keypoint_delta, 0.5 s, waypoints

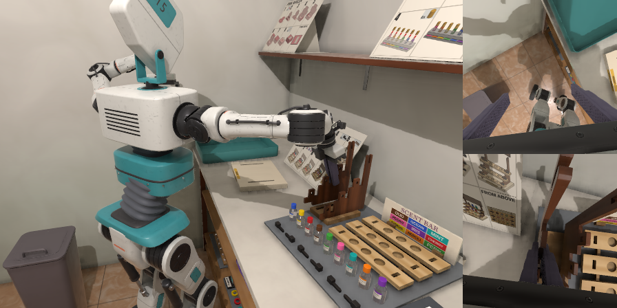R 379 484 967, 32 94 13, 37 0 -93, 8. L -328 291 1369, 0 100 0, 100 0 -8, 128. Base. Camera 1407, 0 36 93, 100 1 0

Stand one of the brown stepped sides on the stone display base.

R367478635507501486498501498 L500500500 B500500500
